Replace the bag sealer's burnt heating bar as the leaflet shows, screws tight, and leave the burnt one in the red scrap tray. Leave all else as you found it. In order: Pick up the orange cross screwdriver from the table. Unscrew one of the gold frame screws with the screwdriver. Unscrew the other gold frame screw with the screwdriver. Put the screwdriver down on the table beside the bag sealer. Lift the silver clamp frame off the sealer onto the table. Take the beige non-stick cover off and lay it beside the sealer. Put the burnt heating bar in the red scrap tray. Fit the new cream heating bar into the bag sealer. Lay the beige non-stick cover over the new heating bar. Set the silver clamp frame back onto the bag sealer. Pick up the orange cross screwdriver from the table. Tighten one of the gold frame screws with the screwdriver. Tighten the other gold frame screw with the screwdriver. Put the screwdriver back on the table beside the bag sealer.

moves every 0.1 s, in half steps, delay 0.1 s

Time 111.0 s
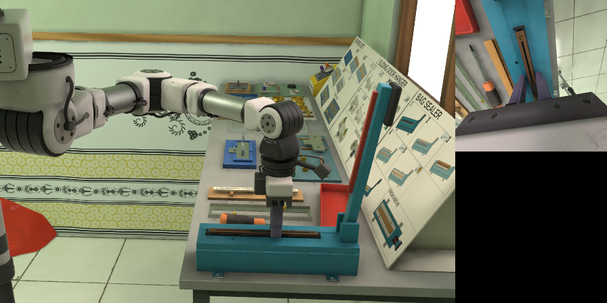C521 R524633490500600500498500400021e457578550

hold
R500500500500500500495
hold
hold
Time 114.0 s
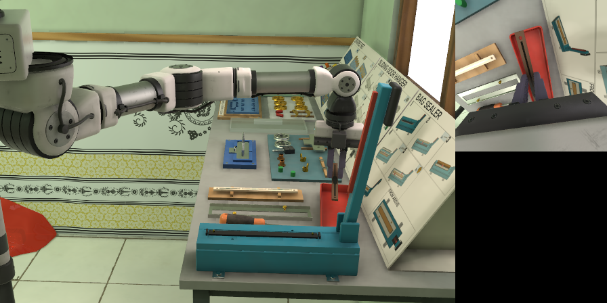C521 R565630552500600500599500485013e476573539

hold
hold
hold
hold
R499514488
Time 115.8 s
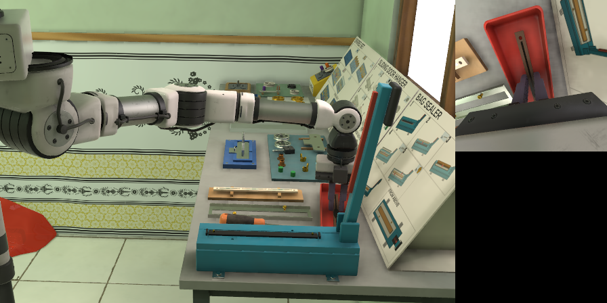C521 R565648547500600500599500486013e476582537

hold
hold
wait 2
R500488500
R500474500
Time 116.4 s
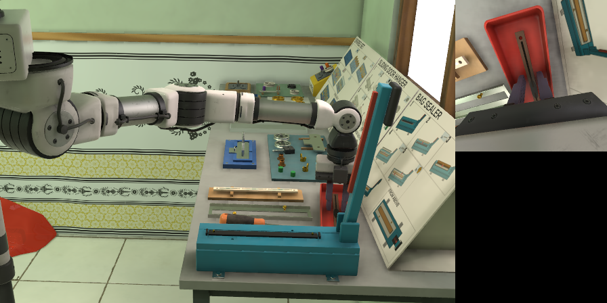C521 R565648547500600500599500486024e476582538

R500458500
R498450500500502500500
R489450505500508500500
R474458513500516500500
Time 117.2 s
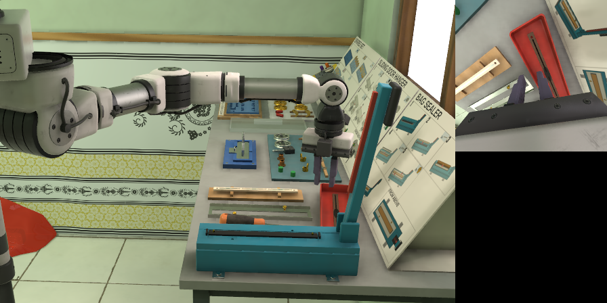C521 R554633552500600500587500452024e464575546

R424500534499594502500
R424502534499596502500
R428502533500592500500
R430504532500586500500
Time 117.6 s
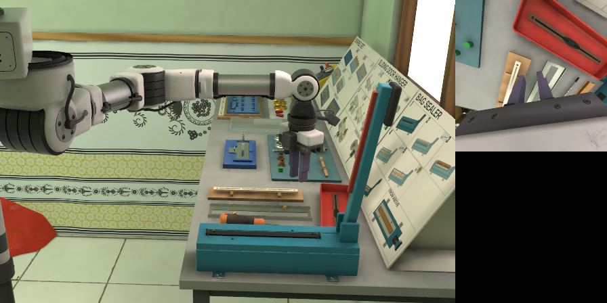C521 R539633559500600500540500408024e449575553

R437512528500572500500
R446520524499556502500
R461524518499534502500
R476524510500518500500
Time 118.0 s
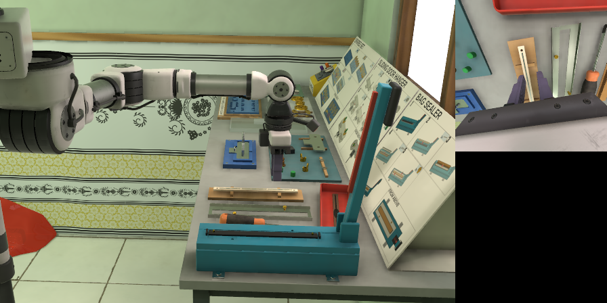C521 R528636564500600500500500400024e438576556

R487516505
R496506501500502500500
hold
hold
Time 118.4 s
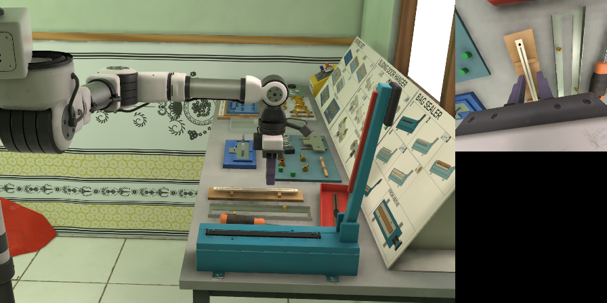C521 R526638565500600500497500400024e437577556

hold
R494506510
R490510517
R487516516
R489518507
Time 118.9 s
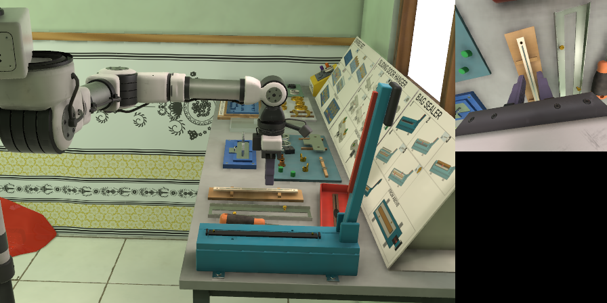C521 R525639567500600500497500400024e435578556

R492524500
R494524500
R498522500
R500516500
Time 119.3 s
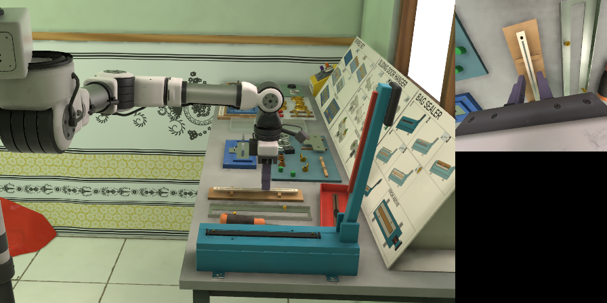C521 R523644567500600500497500400024e434580556

R500512500
R500506500500500500495
R500504500
hold
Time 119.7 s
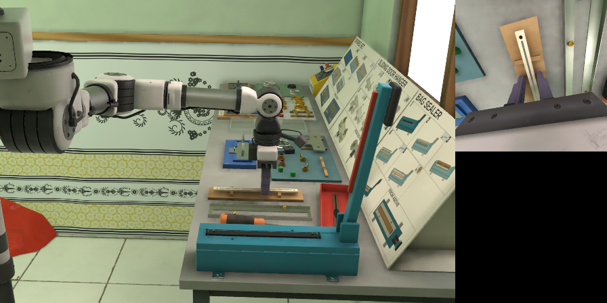C521 R524646568500600500497500400022e434581556

R500500500500500500495
hold
R500500500500500500496
hold
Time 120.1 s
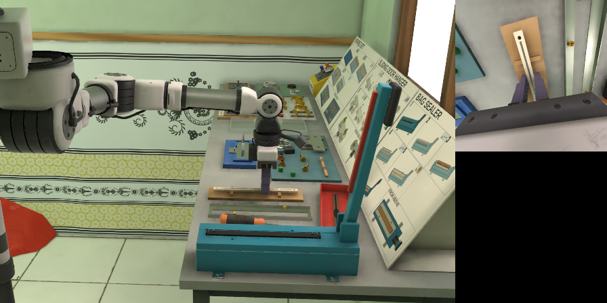C521 R524646567500600500497500400014e434581556

R500500500500500500496
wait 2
R500494500
R500488500
R500480500
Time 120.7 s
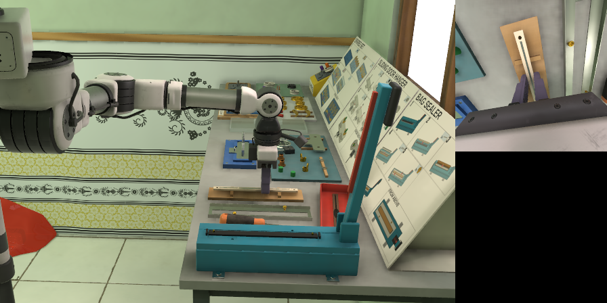C521 R524645567500600500497500400013e434581556

R500474500
R500462500
R500450500
R500438492e499478502
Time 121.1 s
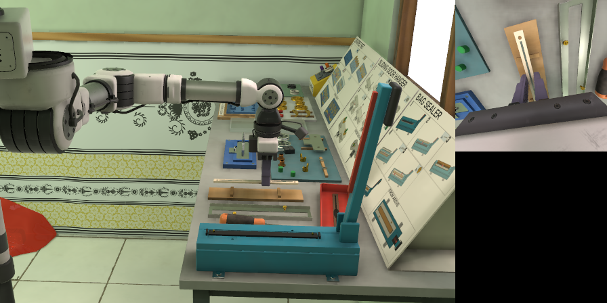C521 R524638567500600500497500400013e434577556

R499434480
R499442455
R501456430
R501474399
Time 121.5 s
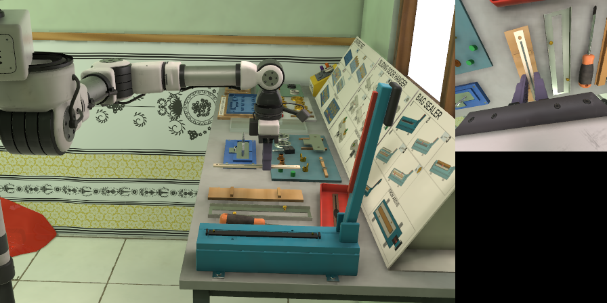C521 R524626559500600500497500400013e433572557

R500490378
R499498366
R501500364
R501500364
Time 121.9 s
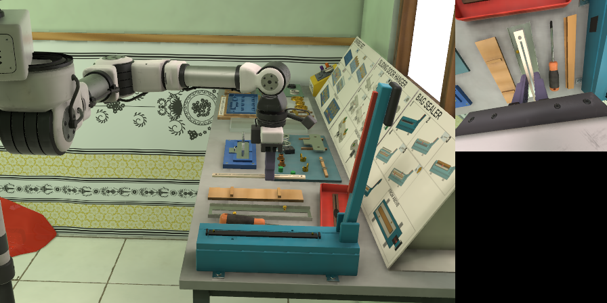C521 R524625533500600501497501400013e437571556

R501500364
R501500364498500500500e556504486
R500502368e562506482
R500508385
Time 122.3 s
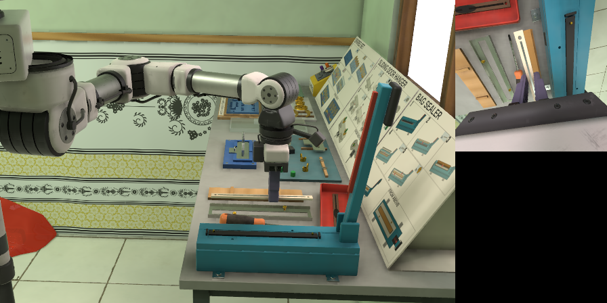C521 R524625506500600500497500400013e448572553

R498514403
R499522432
R500524459
R499516482
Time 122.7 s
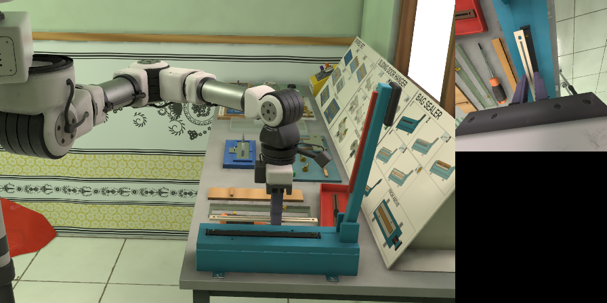C521 R524629491500600500497500400013e457573550

R500506494
hold
hold
R500500500
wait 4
R498504500
R498508499
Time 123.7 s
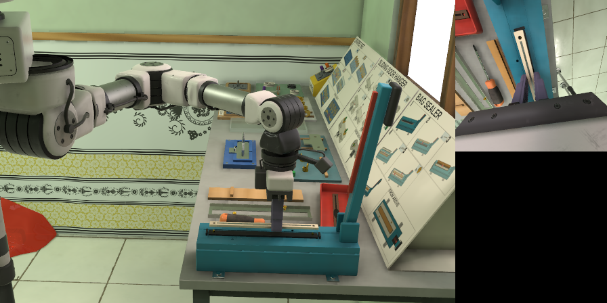C521 R524630490500600500497500400013e457574550

R498512499
R500514500
R500512500
R500510500
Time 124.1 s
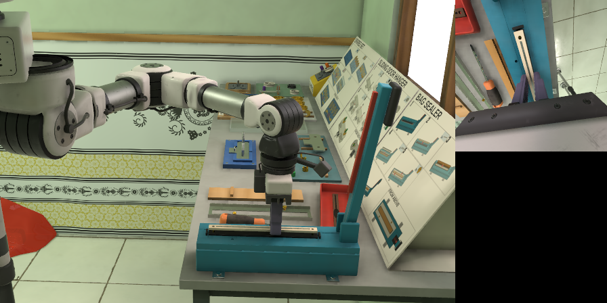C521 R524632490500600500497500400013e457575550

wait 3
R500504500
hold
hold
R500502500500500500511
R500500500
hold
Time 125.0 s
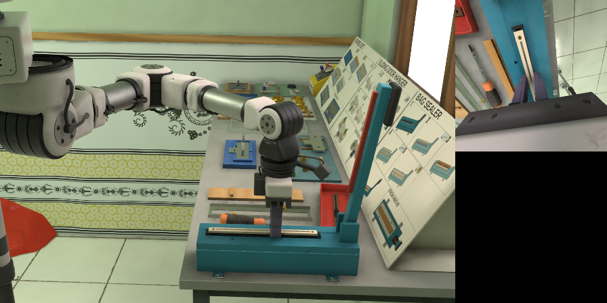C521 R524633490500600500497500400013e457575550

hold
hold
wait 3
R500492500
R500482500
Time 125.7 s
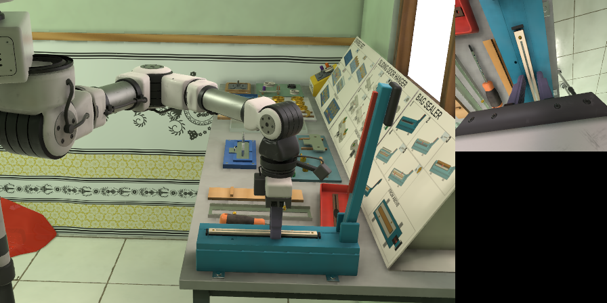C521 R524633490500600500497500400024e457575550

R500472500e500496500
R501468506500500500505e498494500
R507476529
R514490556500500500507
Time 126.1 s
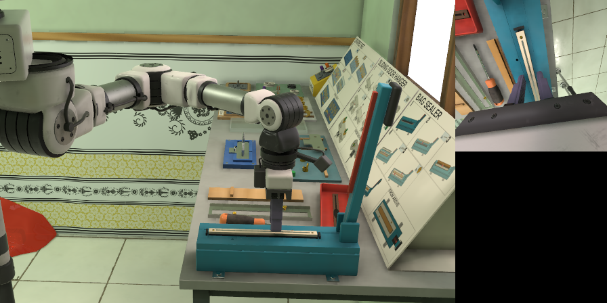C521 R524627491500600500497500400024e456573550

R516504572
R517512574
R514526563
R510538547
